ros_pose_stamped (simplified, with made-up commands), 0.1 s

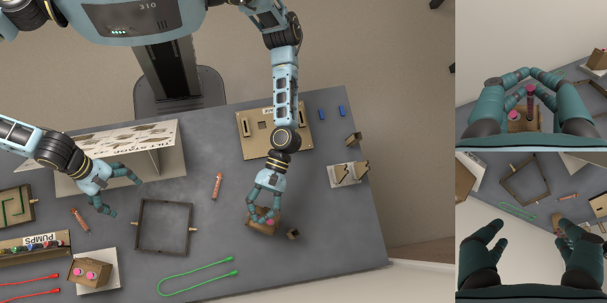R 476 -114 1050, 39 41 -82, -73 69 0, 84, tips 19 -50 131, 19 50 131, -19 50 131, -19 -50 131. L 577 228 984, 86 -46 -21, -47 -88 0, 0, tips 18 4 130, 19 -9 131, -19 -14 130, -19 11 131. Base. Camera 628 138 2101, -21 3 -98, 13 99 0
right_pose: {position: {x: 0.4760, y: -0.1139, z: 1.0502}, orientation: {x: -0.378, y: 0.877, z: 0.118, w: 0.274}}
right_gripper: {position: 0.0836}
right_thumb: {thumb_x: 0.0186, thumb_y: -0.0500, thumb_z: 0.1309}
right_index: {index_x: 0.0186, index_y: 0.0498, index_z: 0.1311}
right_middle: {middle_x: -0.0186, middle_y: 0.0497, middle_z: 0.1310}
right_ring: {ring_x: -0.0186, ring_y: -0.0495, ring_z: 0.1311}
left_pose: {position: {x: 0.5767, y: 0.2277, z: 0.9844}, orientation: {x: 0.755, y: -0.189, z: 0.610, w: 0.149}}
left_gripper: {position: 0.0000}
left_thumb: {thumb_x: 0.0182, thumb_y: 0.0044, thumb_z: 0.1303}
left_index: {index_x: 0.0186, index_y: -0.0088, index_z: 0.1306}
left_middle: {middle_x: -0.0186, middle_y: -0.0136, middle_z: 0.1305}
left_ring: {ring_x: -0.0186, ring_y: 0.0114, ring_z: 0.1305}
base: {forward: 0.0000, left: 0.0000, turn_left: 0.000}

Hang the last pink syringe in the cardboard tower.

right_pose: {position: {x: 0.4760, y: -0.1138, z: 1.0503}, orientation: {x: -0.378, y: 0.877, z: 0.118, w: 0.274}}
right_thumb: {thumb_x: 0.0186, thumb_y: -0.0503, thumb_z: 0.1307}
right_index: {index_x: 0.0186, index_y: 0.0503, index_z: 0.1309}
right_middle: {middle_x: -0.0186, middle_y: 0.0508, middle_z: 0.1309}
right_ring: {ring_x: -0.0186, ring_y: -0.0502, ring_z: 0.1310}
left_pose: {position: {x: 0.5759, y: 0.2289, z: 0.9767}, orientation: {x: 0.755, y: -0.189, z: 0.610, w: 0.149}}
left_thumb: {thumb_x: 0.0182, thumb_y: 0.0023, thumb_z: 0.1293}
left_index: {index_x: 0.0186, index_y: -0.0047, index_z: 0.1287}
left_middle: {middle_x: -0.0186, middle_y: -0.0099, middle_z: 0.1292}
left_ring: {ring_x: -0.0186, ring_y: 0.0077, ring_z: 0.1291}
base: {forward: 0.0002, left: 0.0002, turn_left: 0.000}
